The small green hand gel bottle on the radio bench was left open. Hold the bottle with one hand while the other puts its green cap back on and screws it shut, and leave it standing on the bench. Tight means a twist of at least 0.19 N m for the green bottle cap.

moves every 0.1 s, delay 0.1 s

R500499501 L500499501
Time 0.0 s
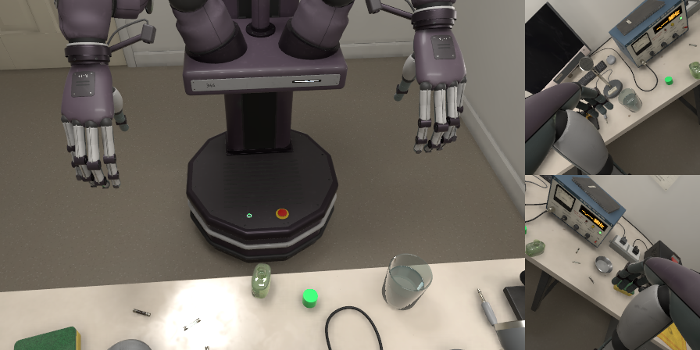C547 R440622380500600500507500400114t515476637i521609641m504609641r487610636l472611618e430532491 L566615392500600500493500600114t515524637i521391641m504391640r487390636l472389618e578530506

hold
Ri501500500r500488501l500497502
Ri502500500m501500500r501451491l498472508
Ri502500500m502500500r502429464l501433494
Rm502500500r504441438l505425459
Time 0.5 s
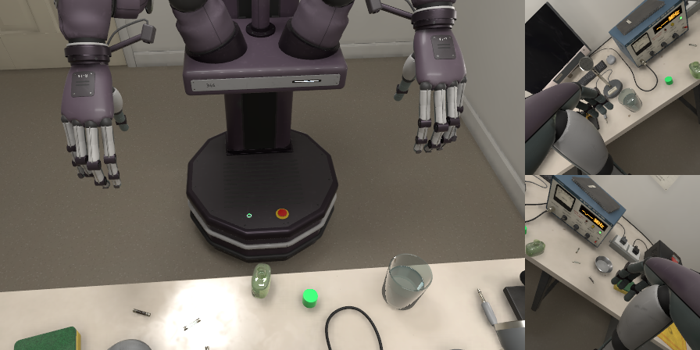C547 R440622380500600500507500400114t515475637i523609641m505609641r489559624l470576626e430532491 L566615392500600500493500600114t515524637i521391641m504391640r487390636l472389618e578530506

Ri501500500r502473452l506455439
Rl504489455
Rr501499492l501503482
Rr500500493l501502495
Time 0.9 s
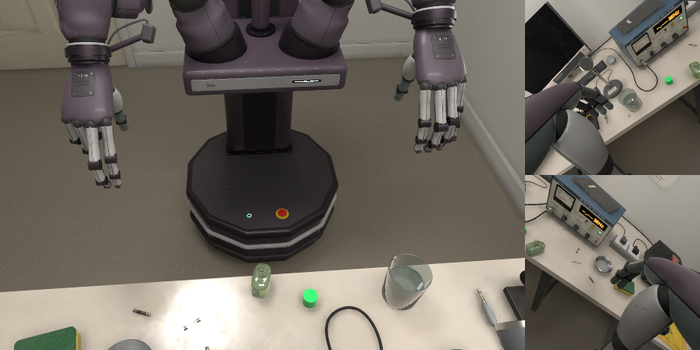C547 R440622380500600500507500400114t515475637i524609641m506609641r491531575l477531565e430532491 L566615392500600500493500600114t515524637i521391641m504391640r487390636l472389618e578530506

Rr500501495
Rr500501498 Li501500500r500512501l500503502
Li502500500m501500500r501549491l498528508
Li502500500m502500500r502571464l501567494
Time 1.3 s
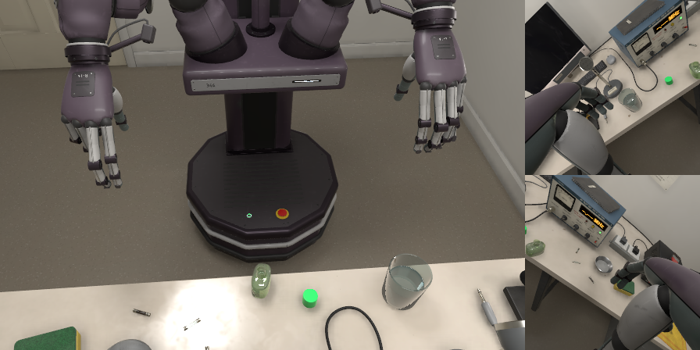C547 R440622380500600500507500400114t515475637i524609641m506609641r491532570l478532563e430532491 L566615392500600500493500600114t515524637i522391641m504391641r488410636l471398622e578530506

Lr504559438l505575459
Li501500500r502527452l506545439
Ll504511455
Lr501501492l502499484
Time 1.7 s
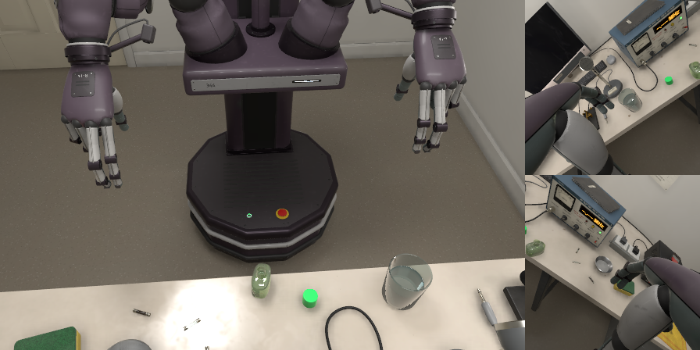C547 R440622380500600500507500400114t515475637i524609641m506609641r491532570l478532563e430532491 L566615392500600500493500600114t515525637i524391641m506391641r491468577l477470568e578530506

Rt500501501i500499500m500499500 Lt500499500i500501500m500501500r500500493l501498495
R505503498500500498500t500511502i500488500m500488500 L498501496t500489502i500512500m500512500r500499495
R512509493499499496500 L494503487t500486502r500499498
R522517487499499493500t500508501i500489500m500488500 L489506476t500485502i500511500m500512500
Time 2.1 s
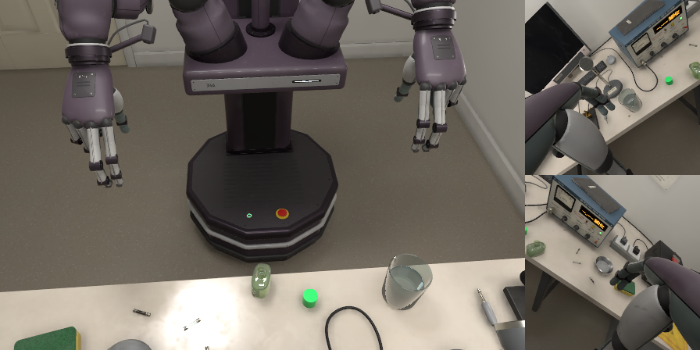C547 R443624378503600500507500400097t515486639i524598641m506598641r491532570l478532563e431532490 L564616389500600500493500600097t515514639i524402641m506402640r491468570l478468563e577531504

R531524482499499490500t500505500m500495500 L484509467i500511500m500512500
R536529480499500487500t500507501i500498500l500500499 L481512462i500512500m500512500
R539532478499500484500t500517502i500493500m500494499r500501497l500500497 L477515458i500511500m500512500
R540534478498501482500t499500500i500499500m500499500r499500500l500499500 L475518457t500496498i500505500m500505500
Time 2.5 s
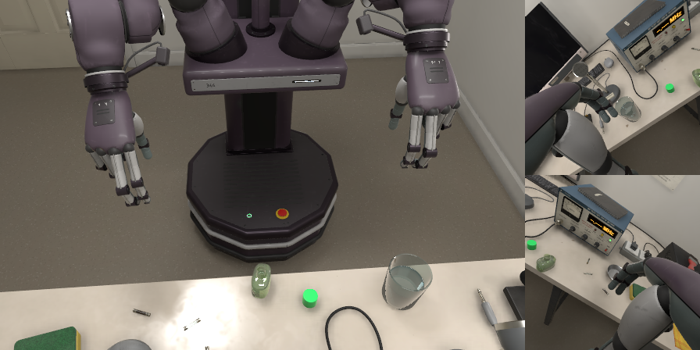C547 R454633372516599499508498400084t515494640i524593641m506593640r491533569l478532562e433536480 L559619378500600501493499600077t515507640i524415641m506415641r491468570l478468563e573534491

R541536478498502481500t500495499i500501500r500500501l500500501 L473520457t500491499i500505500m500505500
R540535480498504480500 L473523459t500497500
R537533481499505479500 L472525461499500499500t500485501i499511499m500511498r500500497l500500497
R533530483499506479500 L471527463t500497500i500502499m500502499r499500500l500500499
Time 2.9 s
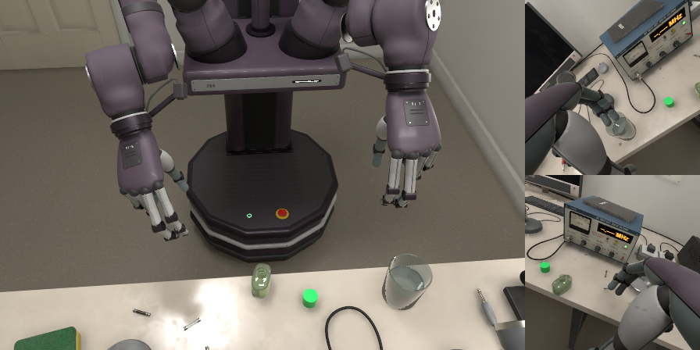C547 R471647363541591496502495400089t515490640i524594641m506594641r491533570l478532563e431545467 L548629361501600501493499600056t515495641i523424640m506424640r491468569l478468561e566541476

R529527483499507479500 L469528465t500483499i500507499m500507498r500500498l500500498
R526524484499509479500 L469530467t500504499i501495500m501495501r500500502l500500502
R522522485499509480500 L469532469i500496501
R518519485499510480500 L469534471t500508500
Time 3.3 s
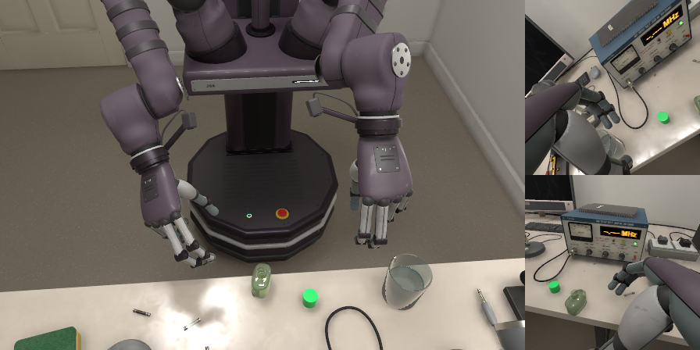C547 R480654357559580491493495400089t515490640i524594641m506594641r491533570l478532563e425555457 L538638351501600501493499600057t515494640i524421640m507422640r491468570l478468562e557551463

R515517486499511481500 L468535474499500501500
R511514486499511482500 L470534477
R507511487500511484500 L473531481
R504509489500509486500 L478527486
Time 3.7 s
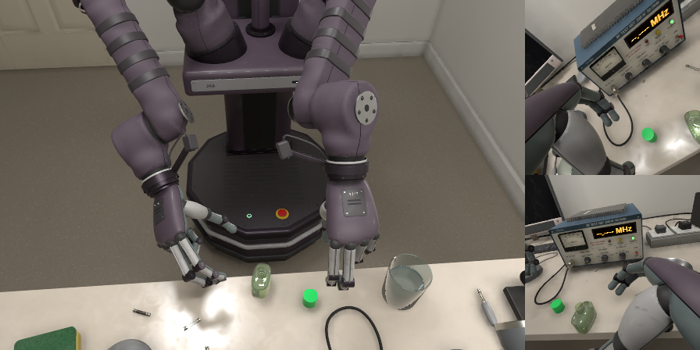C547 R485659351575564481477498403089t515490640i524594641m506594641r491533570l478532563e420566452 L526652341500600501493499600061t515496640i523420641m507420640r491468570l478468563e549562453

R503506492500508489500 L482522490
R501504495500505493500 L488515494
R501501498500503496500
hold
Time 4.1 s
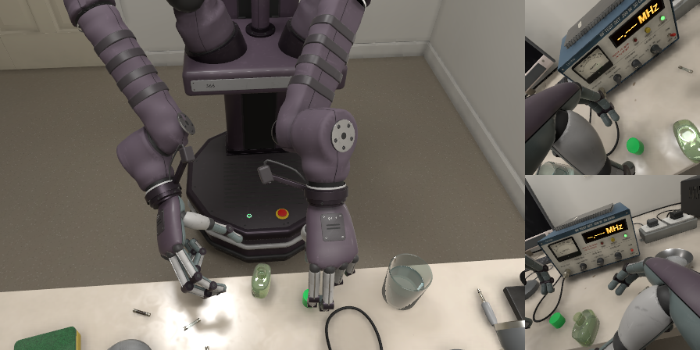C547 R486660349578558477472500404089t515490640i524594641m506594641r491533570l478532563e418571450 L522657339500600500493500600061t515496640i523420641m507420640r491468570l478468563e545567450

hold
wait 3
R501498502 L501498501
R502498502
L501498502
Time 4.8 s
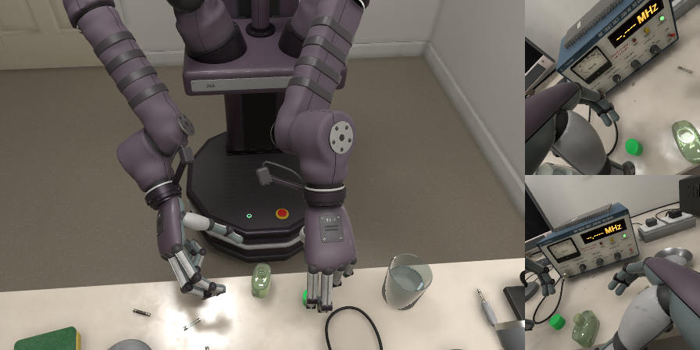C547 R486660349579557477471500404089t515490640i524594641m506594641r491533570l478532563e418571450 L522657339500600500493500600061t515496640i523420641m507420640r491468570l478468563e545567450

hold
hold
hold
R508505499t500506500i500493500m500495500 L501508498t500492500i500507500m500507500
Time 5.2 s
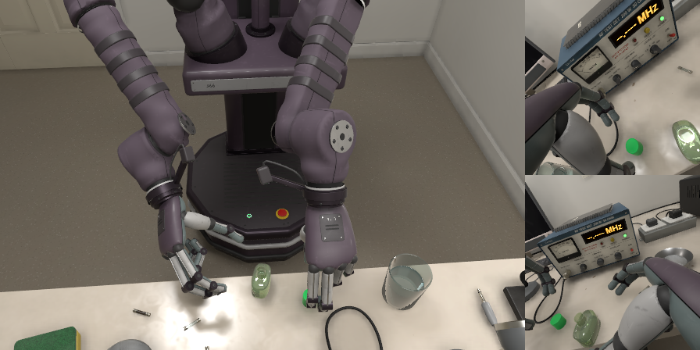C547 R486660349579557477471500404089t515490640i524594641m506594641r491533570l478532563e418570450 L522657339500600500493500600061t515496640i523420641m507420640r491468570l478468563e545567450

R517512497i500490500 L502517495t500488500i500512500m500512500
R525518495t500505500i500495500m500495500 L502526495t500489500i500512500m500512500
R527519494500501500500t500505500i500496500m500495500 L501528497i500506500m500505500e498519490
R524517494m500498500 L500525499t500497500i500504500m500503500
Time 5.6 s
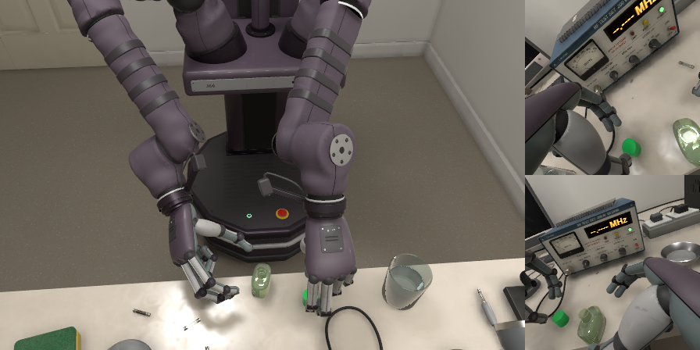C547 R493666347579557477471500404075t515496640i524586641m506587641r491533570l478532563e423574445 L523664337500600500493500600037t515484640i523432641m507432640r491468570l478468563e544572447

R521513495t500516501i499491499m500493499r500500497l500500498 L501522500t500501500i500501500m499500500
R516510496t500506500i500497499m500496499r500500499l500500499 L501517501t500497499i500506499m499507499r500500498l500500499
R512507498t500498500i500502500m500499500r500500501l500500501 L501512501t500498500i500501500m500501500r500500499
R507503499l500500501 L500506501t500489498i499505498m500505498r500500498l500500498
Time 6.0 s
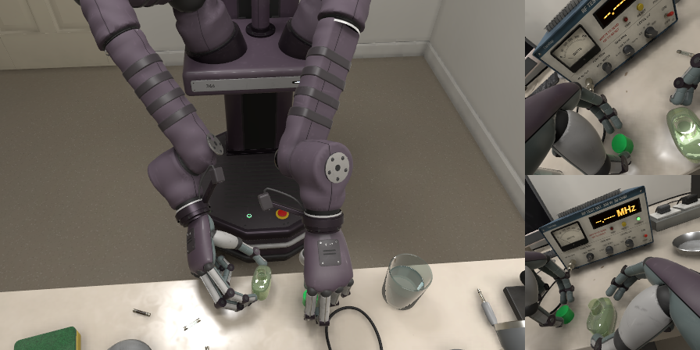C547 R499670345579557476471500404062t515505640i523582640m506582640r491532569l478532562e429577442 L523671337500600500493500600030t515482639i523437640m506437640r491468569l478468562e543575446

R503501500 Lt499500500i500498500m500498501r500500501l500500501
Lm500498501l500500501
Lt500505501
hold
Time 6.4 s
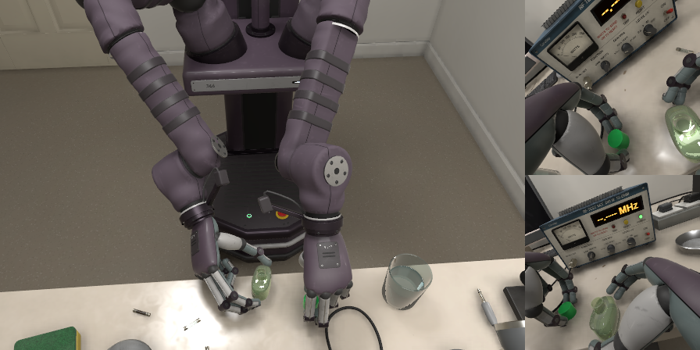C547 R500670345578557476471500404069t515500640i523584641m506584640r491533571l478532562e429578441 L523672337500600500493500600032t515482640i523435640m506435641r491468570l478468563e543576446

Rt500506500i500495500m500495500 Lt500495500i500504500m500505500
hold
Ri500495500m500495500 Lt500495500i500504500m500505500
Ri500495500m500495500 Lt500496500i500504500m500505500
Rt500501500i500495500m500495500 Lt500501500i500504500m500501500
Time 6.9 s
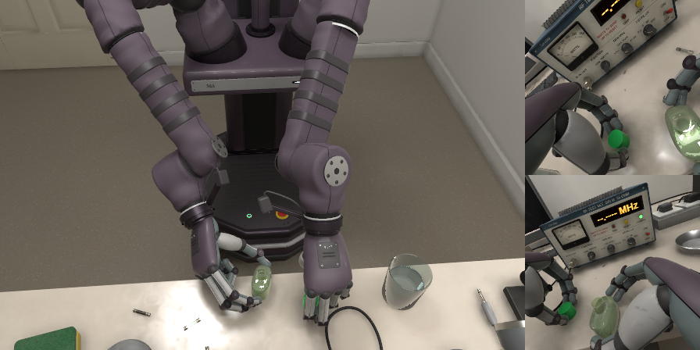C547 R500670345578557476471500404058t515505640i523579641m506579640r491533571l478532562e429578441 L523672337500600500493500600023t515477640i523439640m506439641r491468570l478468563e542576446

Rt500502500i500495500m500495500 Li500505500
Rt500503500i500495500m500495500 Lt501493498i500501499m500504498
Rt500503500i500495500m500495500 Lt502481495i499505497m500509496r500500497l500500497
Rt500499500i500495500m501500500 Lt502480495i499505497r500500496
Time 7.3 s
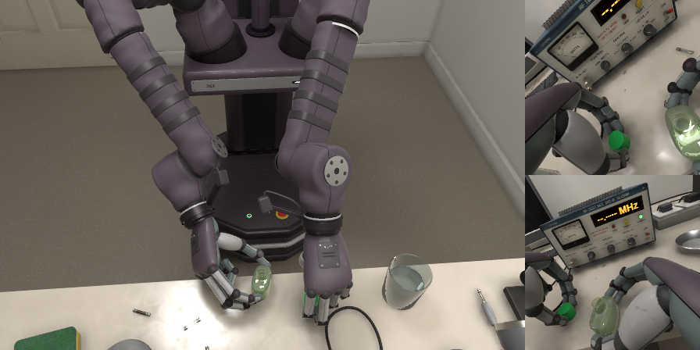C547 R500670345578557476471500404050t515507640i524573641m506573641r491533571l478532562e429578441 L523672337500600500493500600021t515477639i524442640m506441641r491468570l478468563e543576446

Rt500506499i500498499m500498499r500500499 Lt501481495i498508497m500510495l500500497
Rt501519498i499493498m500493497r500500496l500500497 Lt501480495i498509497m499511495r500499496l500499497
Rt502530495i499488497m499487496 Li498510497m499512495l500499497
Rt502530494i498485496m500485495r500500496l500501497 Lt501479494r500499497l500499497
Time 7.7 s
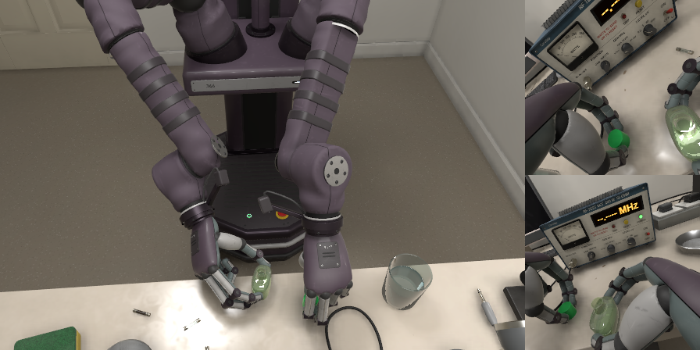C547 R500670345578557476471500404048t515509640i524572640m506572640r491533568l478532561e429578441 L523672337500600500493500600019t515475639i523441640m506441640r491467565l478467558e542576446

Rt502531494i498483496m500484495r500501496l500501497 Lr500499497l500499497
Rt501530494l500501497 Lt501478494r500499497l500499497
Rm499483495r500501497l500501497 Li498510496m500513495r500499497l500499497
Rt501531494m499484495r500501497l500501497 Lt502477493i498511496m500513494r500499497
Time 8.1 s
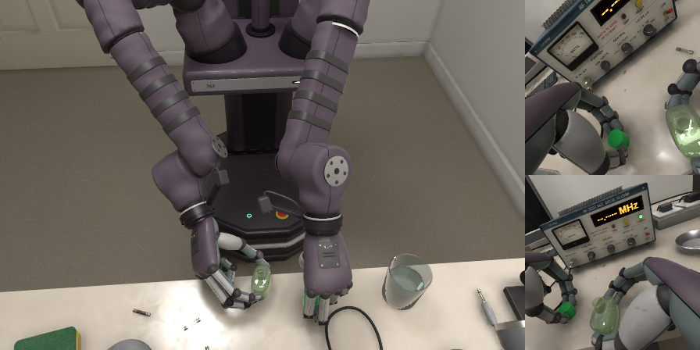C547 R500670345578557476471500404046t515510640i524571641m507571640r491534563l478533557e429578441 L523672337500600500493500600018t515475639i523442640m506441640r491466561l478466554e542576446

Ll500499498
Rr500501497l500501497 L500497502t502476492m500514493r500498498l499499499
R501494502 L501488504t502475492i498512495
R501489504500499500500r500501497 L501477506500499500500
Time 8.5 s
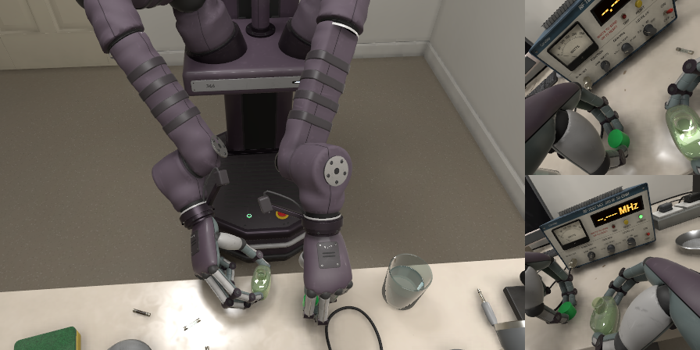C547 R500670345578557476471500404046t515509640i524571641m506571640r491535560l478534553e429577441 L523671337500600500493500600018t515475639i523442640m506441641r491464558l477465552e543575446

R502484508499497501500t502531494r499502498l499501499 L502469512500494500500t501474492m499515493
R503484511499494501500 L502467519500487500500
R504485517499491501500 L503469527500482500500t502473491i498513495
R506487523500490500500 L504471534500479500500t502472491
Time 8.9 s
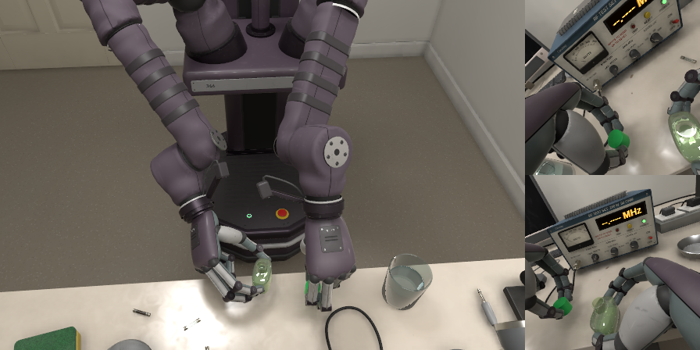C547 R501666348579558479475499403046t515509640i523571641m506571640r490537557l477535552e427574444 L523662341500600500484500599018t515475639i523442640m506441641r491463557l477465552e540565452

R507489528500489500500 L506475541500478500500
R510491531500489500500 L507478547500478500500e484465531
R512494533499489501500 L507482551500478500500e487467532
R513495534499490501500 L508485554501478499500e488470533
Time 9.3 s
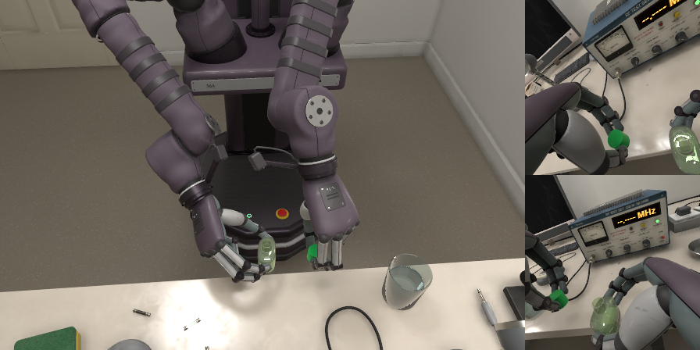C547 R503663358581558489488499401046t515509640i523571641m506571640r490537557l477536552e420573447 L525653355499600499459500591018t515474639i524442640m506441641r491463557l477465552e534552463

R514497534500490501500 L508490556501478499500e488474532
R515499533500491500500e493498505 L508493557501478499500
R517500532500491500500 L508496556501478500500
R518501532500491500500 L508498554501478500500
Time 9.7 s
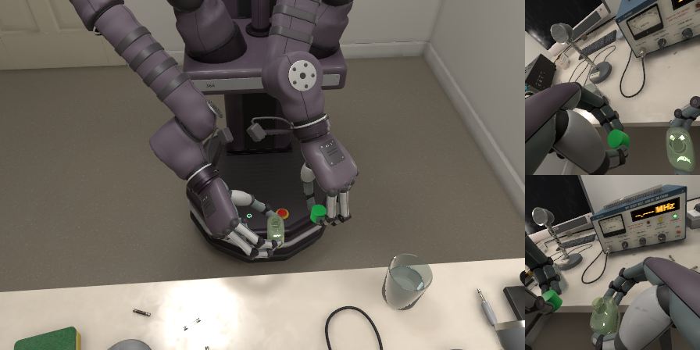C547 R509662371581559499500498400046t515509640i523571641m506571640r490537557l477536552e418571450 L528649376500600499434500575018t515474639i524442640m506441641r491463557l477465552e530543475

R520501531500491500500 L507500551501479500500
R521502531499492500500 L506502545501478499500
R523503529499492500500 L505502530501472499500
R524503527500492501500 L502501515501464499500
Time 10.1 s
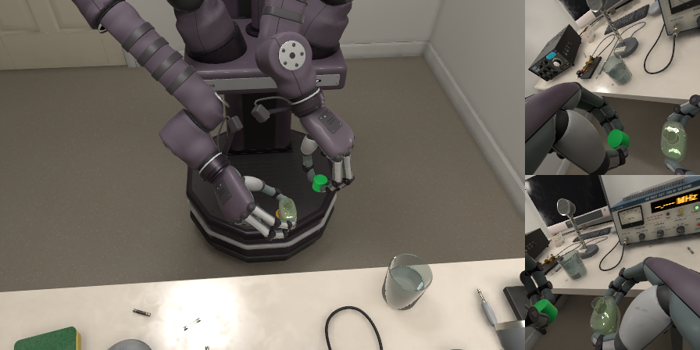C547 R516663382580559507510498401046t515509640i523571641m506571640r490537557l477536552e417571450 L530650392500600499416500554018t515474639i524442640m506441641r491463557l477465552e527539482

R524504524500494501500 L500501505501457500500
R523504521 L500501502501452500500
R521503518 L500501502501449500500m500516492
R519502514 L499500502501449500500
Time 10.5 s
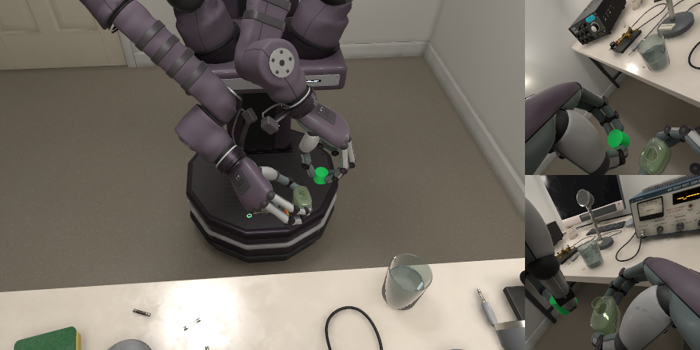C547 R524665389580560511515498401046t515509640i523571641m506571640r490537557l477536552e422570448 L531650393500600499400500502018t515474639i524442640m506441641r491463557l477465552e521547474

R516502510 L499500501501453500500
R514501508 L499501501501460501500
R509501506 L500501501501474501500
hold
